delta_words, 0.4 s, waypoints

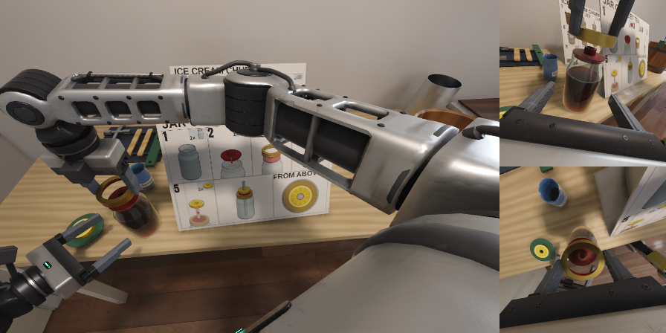R -284 358 248, -1 100 0, 100 1 1, 73. L -320 451 192, 52 21 83, 85 0 -53, 100. Base. Head -29 49. Camera 537, 0 76 65, 100 0 0

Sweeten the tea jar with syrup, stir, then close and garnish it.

R right 0 tipaway 0 close 8 L right 4 down 4 away 7
